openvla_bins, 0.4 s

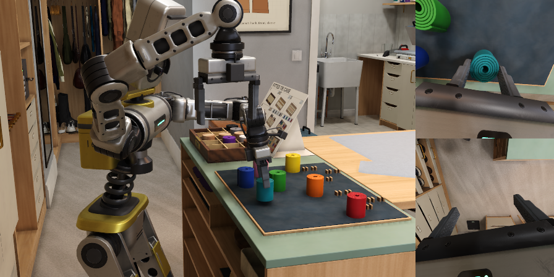R 41 -47 1049, 1 97 25, 90 -11 41, 110. L 178 133 1577, 18 95 25, 10 24 -97, 53. Base. Camera 602, -1 -97 -24

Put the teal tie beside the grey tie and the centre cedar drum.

128 128 128 128 128 128 255 121 75 159 128 116 125 115 128 128 128
